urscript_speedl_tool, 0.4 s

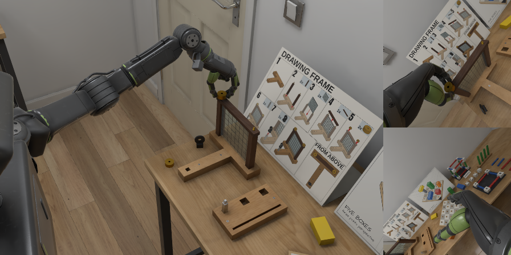R 167 703 342, 17 37 91, 92 27 -28, 96, tips 15 -12 123, 21 106 124, 4 106 125, -13 107 122, -28 104 102. L 86 853 1085, -1 100 1, -99 -1 -10, 24, tips 15 -26 124, 24 -65 125, 5 -65 125, -10 -43 56, -22 -42 51. Base. Camera 1052, -1 68 74, 100 1 0

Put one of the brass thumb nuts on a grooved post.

speedl(in_tool([0.001, -0.001, 0.001, 0.00, 0.00, 0.00]), a=5) # right
rq_move(0) # right
set_thumb([0.000, 0.000, 0.000]) # right
set_index([0.000, 0.000, 0.000]) # right
set_middle([0.000, 0.000, 0.000]) # right
set_ring([0.000, 0.000, 0.000]) # right
set_little([0.000, 0.000, 0.000]) # right
speedl(in_tool([-0.002, 0.000, 0.001, -0.03, 0.02, -1.86]), a=5) # left
rq_move(168) # left
set_thumb([0.000, 0.009, 0.000]) # left
set_index([0.001, -0.011, 0.000]) # left
set_middle([0.000, -0.011, 0.000]) # left
set_ring([0.000, 0.003, 0.003]) # left
set_little([-0.001, 0.002, 0.002]) # left
set_base([0.000, 0.000, 0.000])
